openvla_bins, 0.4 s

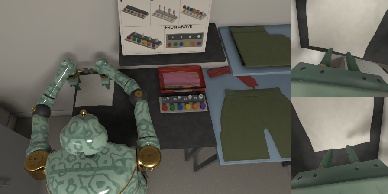R -246 -84 1308, -1 45 89, -5 -89 45, 43. L -438 -78 1304, 0 46 89, 6 89 -46, 43. Base. Camera 1197, 0 -46 -89

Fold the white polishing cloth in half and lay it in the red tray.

127 140 151 128 128 128 100 125 137 152 126 128 128 99 128 128 128
